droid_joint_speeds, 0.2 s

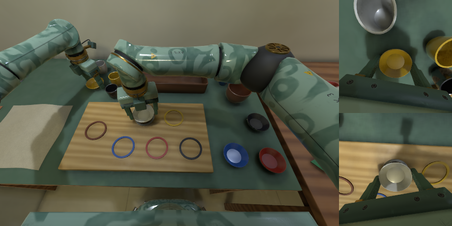R joints 98 -3 -91 84 -129 107 -141, 453 93 48, -1 0 -100, 25 -97 -1, 77. L joints 90 38 -76 60 112 -108 24, 642 342 18, 0 0 -100, -50 -86 0, 76. Torso joints 218. Base. Head 0 56. Camera 192 0 438, 56 0 -83, 0 -100 0

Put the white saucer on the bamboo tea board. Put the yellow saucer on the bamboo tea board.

[-0.05, 0.01, -0.03, 0.00, -0.02, -0.05, 0.02, 0.33, 0.00, 0.00, 0.00, 0.00, 0.00, 0.00, 0.00, 0.34, 0.000, 0.000, 0.000, 0.00, 0.00, 0.00]
